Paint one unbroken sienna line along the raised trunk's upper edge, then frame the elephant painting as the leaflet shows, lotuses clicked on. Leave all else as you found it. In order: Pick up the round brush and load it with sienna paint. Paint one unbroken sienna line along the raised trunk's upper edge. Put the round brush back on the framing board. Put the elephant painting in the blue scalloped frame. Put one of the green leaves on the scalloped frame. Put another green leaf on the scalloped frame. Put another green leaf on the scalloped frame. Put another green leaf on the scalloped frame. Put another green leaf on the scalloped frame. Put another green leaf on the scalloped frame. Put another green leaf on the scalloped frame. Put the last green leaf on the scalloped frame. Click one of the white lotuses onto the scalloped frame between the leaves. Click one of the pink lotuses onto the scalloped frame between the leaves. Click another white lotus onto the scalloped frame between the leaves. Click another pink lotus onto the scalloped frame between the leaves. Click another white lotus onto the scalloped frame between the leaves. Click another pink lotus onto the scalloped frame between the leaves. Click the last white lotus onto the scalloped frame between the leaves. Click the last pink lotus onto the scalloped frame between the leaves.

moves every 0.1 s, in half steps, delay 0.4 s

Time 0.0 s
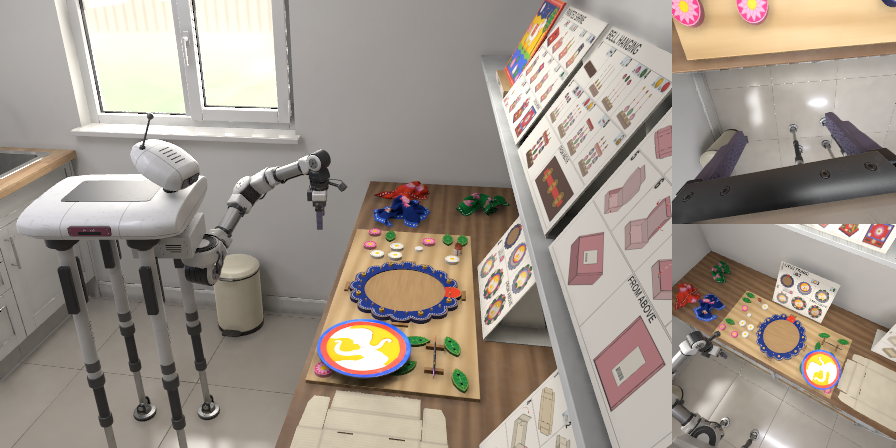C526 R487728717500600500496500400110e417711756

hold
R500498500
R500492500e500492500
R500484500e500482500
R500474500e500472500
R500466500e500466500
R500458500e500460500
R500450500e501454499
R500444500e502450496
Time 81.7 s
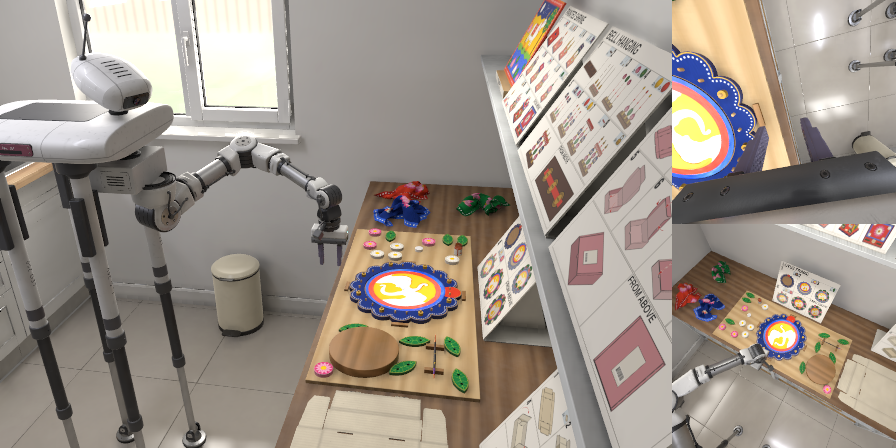C526 R496734649500600500402500519045e426655704

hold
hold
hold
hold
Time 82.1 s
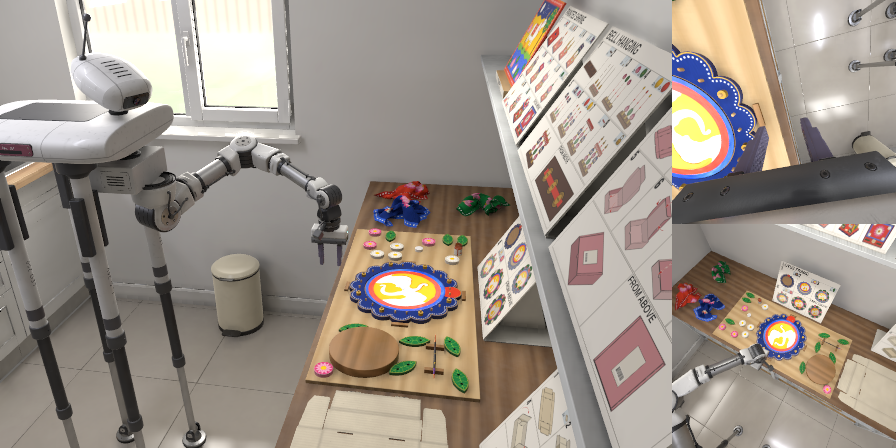C526 R496734649500600500402500519045e426655704

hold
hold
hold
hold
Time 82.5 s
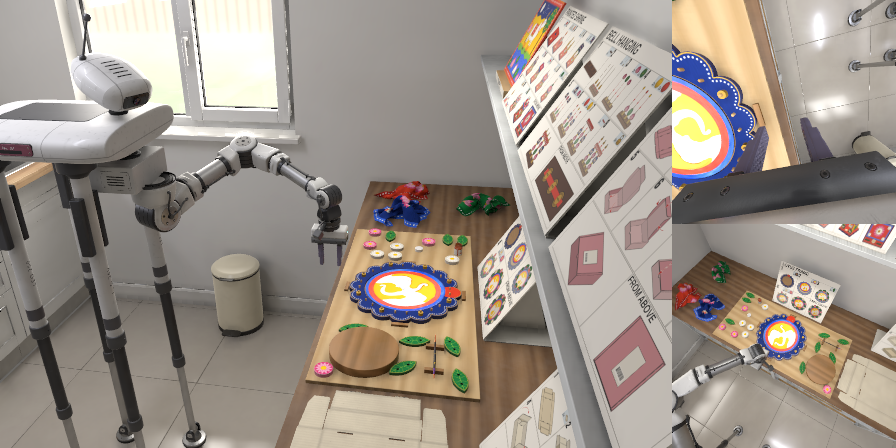C526 R496734649500600500402500519045e426655704

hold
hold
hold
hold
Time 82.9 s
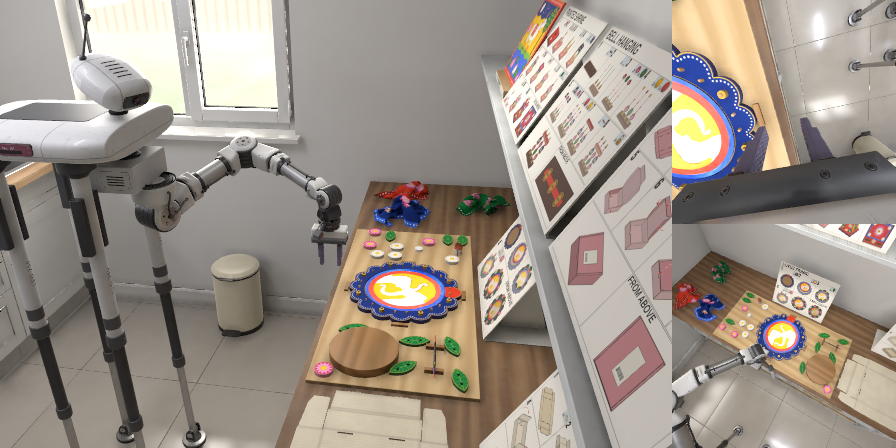C526 R496734649500600500402500519045e426655704

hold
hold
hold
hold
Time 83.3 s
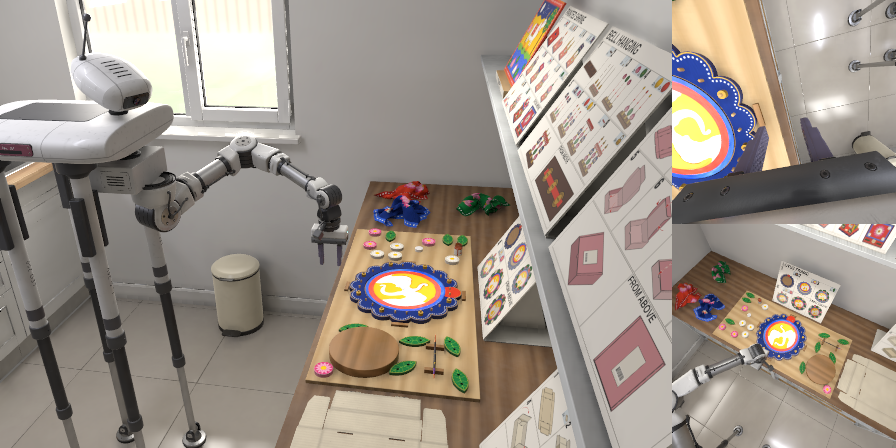C526 R496734649500600500402500519045e426655704

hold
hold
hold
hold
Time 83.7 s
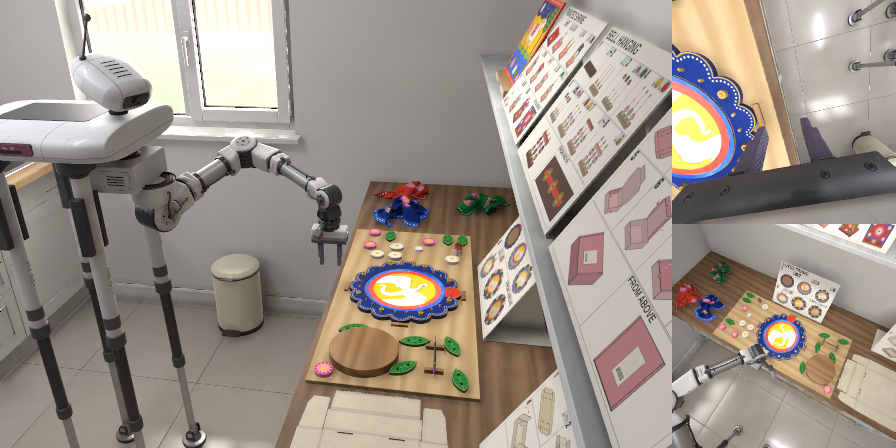C526 R496734649500600500402500519045e426655704

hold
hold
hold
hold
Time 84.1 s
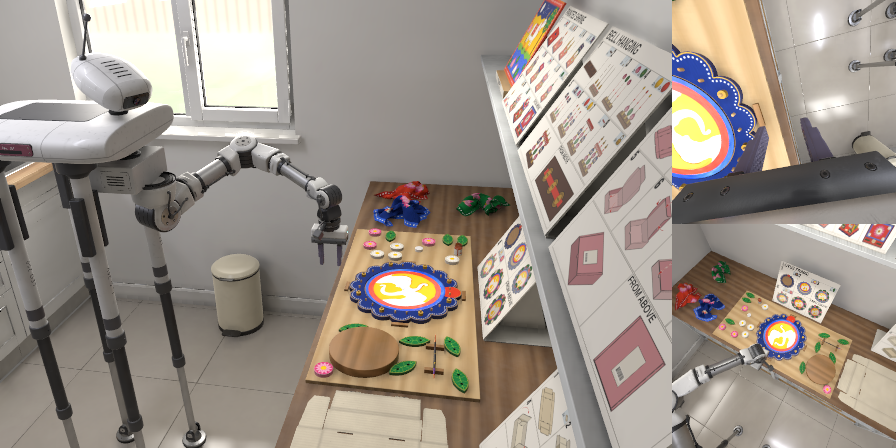C526 R496734649500600500402500519045e426655704

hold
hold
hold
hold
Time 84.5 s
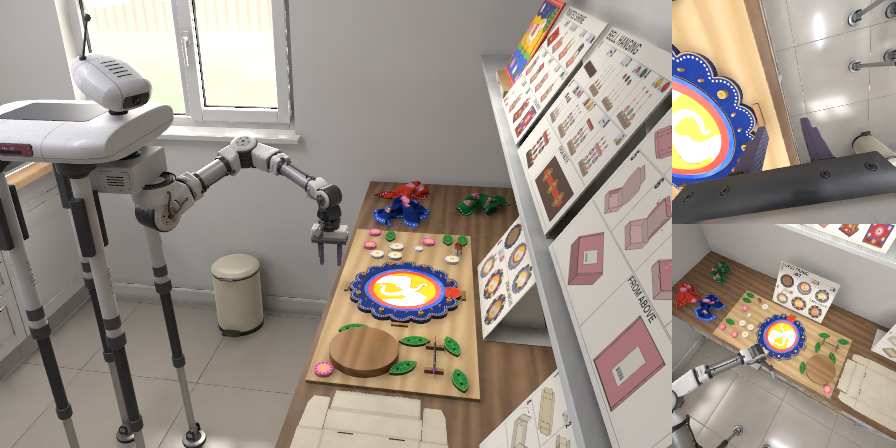C526 R496734649500600500402500519045e426655704

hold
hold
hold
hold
